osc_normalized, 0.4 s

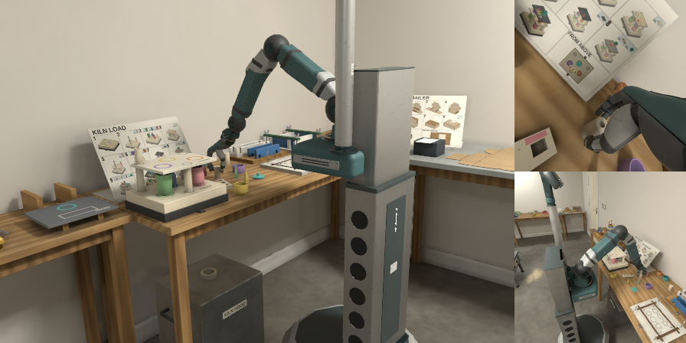R 641 89 844, 0 0 -100, 99 12 0, 43, tips 15 18 124, 21 76 126, 4 76 126. Base. Camera -808 1327 1326, 67 -69 -25, -72 -69 -3

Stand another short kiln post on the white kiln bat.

[0.000, 0.000, 0.000, 0.000, 0.000, 0.000, 0.32, -0.001, 0.030, 0.000, 0.000, -0.034, -0.002, 0.000, -0.038, 0.000, 0.000, 0.000, 0.000]
